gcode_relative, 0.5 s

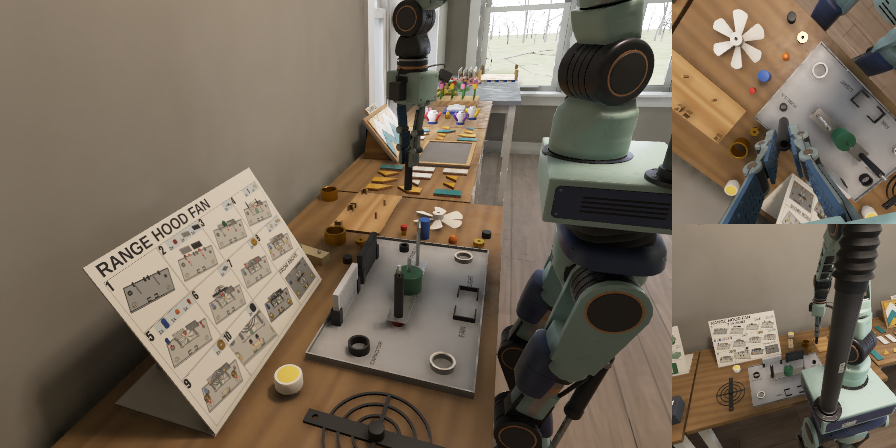R 372 -24 255, 1 -1 -100, -85 53 -1, 17. Base. Camera 176 883 535, 35 -83 -44, -93 -37 -5

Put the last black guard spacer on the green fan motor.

G91 G1 X-38.5 Y78.0 Z13.9 A-0.1 B0.1 C4.7 S7.5
